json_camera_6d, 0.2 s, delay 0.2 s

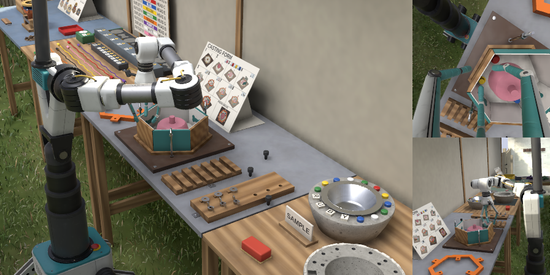R -242 -77 2282, -5 89 45, 85 -19 48, 60, tips 0 -34 200, 32 18 200, -33 18 200. Base. Camera 1138, -1 -88 -47
{"arm": {"position": [-0.242, -0.077, 2.282], "rotation": [-0.516, -0.407, 0.754, 0.855, -0.189, 0.483], "gripper": 0.060, "thumb": [0.000, -0.034, 0.200], "index": [0.032, 0.018, 0.200], "middle": [-0.033, 0.018, 0.200]}, "base": [0.000, 0.000, 0.000]}

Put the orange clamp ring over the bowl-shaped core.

{"arm": {"position": [-0.291, -0.145, 2.328], "rotation": [-0.313, -0.440, 0.841, 0.948, -0.101, 0.300], "gripper": 0.112, "thumb": [0.000, -0.062, 0.200], "index": [0.057, 0.033, 0.200], "middle": [-0.058, 0.034, 0.200]}, "base": [0.000, 0.000, 0.000]}
